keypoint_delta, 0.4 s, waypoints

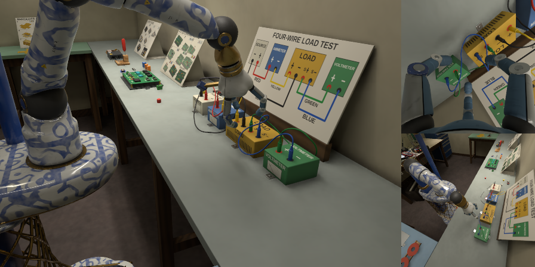R 120 310 791, 29 91 31, 62 -42 66, 70, tips 0 -42 144, 38 22 145, -37 21 144. Base. Camera 474, 0 43 91, 100 0 0

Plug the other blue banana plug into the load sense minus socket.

R453445482492504493504497507t500494502i503502502m496503502 B500500500
